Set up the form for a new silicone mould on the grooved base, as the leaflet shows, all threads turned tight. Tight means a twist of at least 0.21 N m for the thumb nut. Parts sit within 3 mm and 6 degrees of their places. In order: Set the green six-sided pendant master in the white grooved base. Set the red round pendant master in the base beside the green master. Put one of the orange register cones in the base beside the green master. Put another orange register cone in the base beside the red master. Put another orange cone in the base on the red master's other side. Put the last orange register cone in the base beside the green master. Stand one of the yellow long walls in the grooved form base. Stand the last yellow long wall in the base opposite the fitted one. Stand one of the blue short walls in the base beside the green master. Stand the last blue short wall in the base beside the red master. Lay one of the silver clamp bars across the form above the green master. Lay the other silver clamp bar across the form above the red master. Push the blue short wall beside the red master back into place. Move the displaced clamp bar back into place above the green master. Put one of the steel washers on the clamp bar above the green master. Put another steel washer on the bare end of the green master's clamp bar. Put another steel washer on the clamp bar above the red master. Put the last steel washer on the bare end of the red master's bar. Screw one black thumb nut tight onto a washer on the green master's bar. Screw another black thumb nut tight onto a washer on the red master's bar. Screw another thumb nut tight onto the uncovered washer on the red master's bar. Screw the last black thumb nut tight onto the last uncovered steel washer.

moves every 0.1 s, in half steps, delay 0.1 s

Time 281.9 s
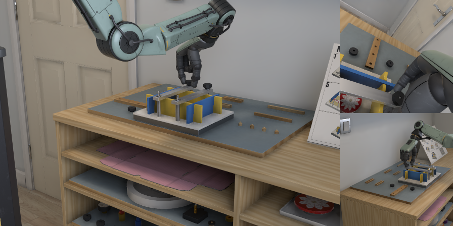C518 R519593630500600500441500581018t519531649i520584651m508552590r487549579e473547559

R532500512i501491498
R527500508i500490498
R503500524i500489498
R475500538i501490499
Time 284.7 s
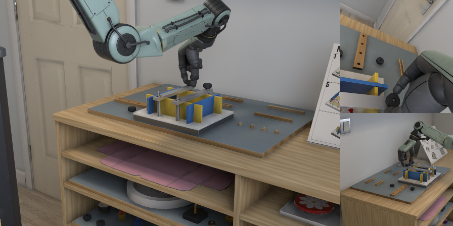C518 R519593633500600500456500590016t520531649i520580650m508552590r487549579e469549557

Ri501495500
Rt499501499i500495500
Rt500507498i500495499
Rt501516495i502486496m500500497r500500498
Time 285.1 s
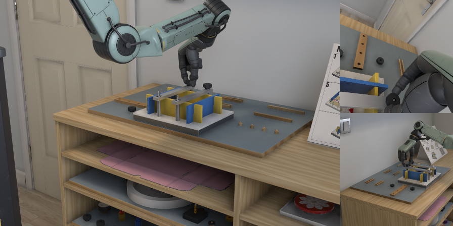C518 R519593633500600500456500590011t520534649i521576651m508552590r487549579e469549557

Rt502526492i504479492m500499496r500500496
Rt502529491i504476491
R500500500500510500500m500500496r500500496
R500500500500524500500m500500496r500500497
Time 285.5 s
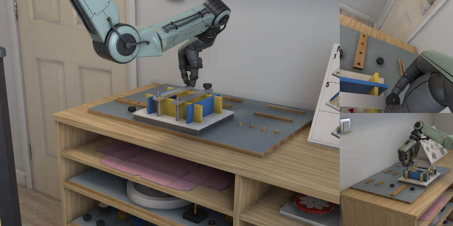C518 R519593633500600499457500590008t519536649i521574650m508551586r487549576e469550557

R502498501501534498500t503527491m500500496r500500497
R502500501501538498500t505527491m500500496r500501497
R502500501500538500500
R504500501500536500500m500500496r500501497
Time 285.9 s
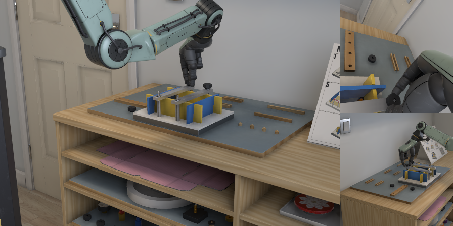C518 R519593633500600499481501598008t517536649i521574650m508552581r487549572e462553553

R504500501501536498500
R502498501501538498500t506527491m500501497r500501497
R502500501501538498500
R504500501501538498500
